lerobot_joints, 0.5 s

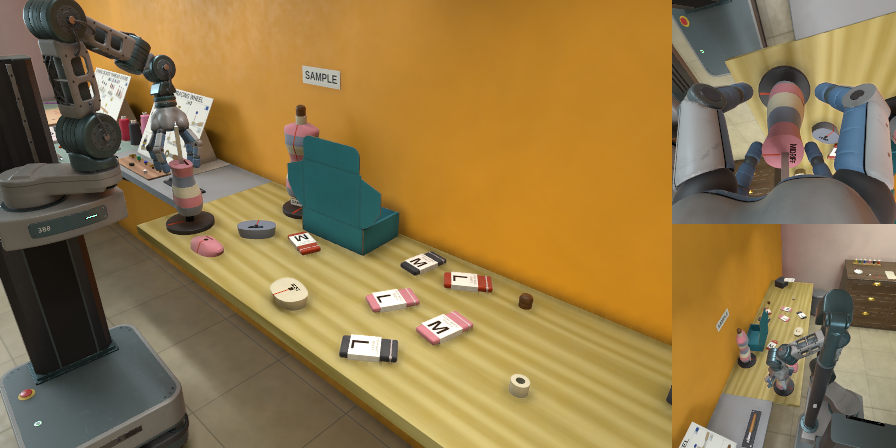R joints -58 -53 -11 137 19 58 61, 140 358 178, 20 -4 -98, 81 56 15, 104, tips 0 -65 158, 65 0 158, 0 58 158, -58 0 157. Torso joints 576. Base. Camera 1449 -173 634, -68 59 -44, 66 75 -1
{"j1.pos": -57.8, "j2.pos": -53.3, "j3.pos": -11.1, "j4.pos": 137.5, "j5.pos": 19.3, "j6.pos": 58.3, "j7.pos": 60.9, "grip.pos": 65, "thumb_x.pos": 0.0, "thumb_y.pos": -65.0, "thumb_z.pos": 157.6, "index_x.pos": 65.1, "index_y.pos": 0.0, "index_z.pos": 157.7, "middle_x.pos": 0.0, "middle_y.pos": 58.0, "middle_z.pos": 157.5, "ring_x.pos": -57.8, "ring_y.pos": 0.0, "ring_z.pos": 157.4, "t1.pos": 576.2, "forward.pos": 0.0, "left.pos": 0.0, "turn_left.pos": 0.0}

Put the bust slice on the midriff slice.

{"j1.pos": -57.8, "j2.pos": -53.3, "j3.pos": -11.1, "j4.pos": 137.4, "j5.pos": 19.3, "j6.pos": 58.4, "j7.pos": 60.9, "grip.pos": 69, "thumb_x.pos": 0.0, "thumb_y.pos": -65.1, "thumb_z.pos": 157.5, "index_x.pos": 65.2, "index_y.pos": 0.0, "index_z.pos": 157.6, "middle_x.pos": 0.0, "middle_y.pos": 65.1, "middle_z.pos": 158.0, "ring_x.pos": -65.3, "ring_y.pos": 0.0, "ring_z.pos": 157.7, "t1.pos": 576.2, "forward.pos": 0.0, "left.pos": 0.0, "turn_left.pos": 0.0}
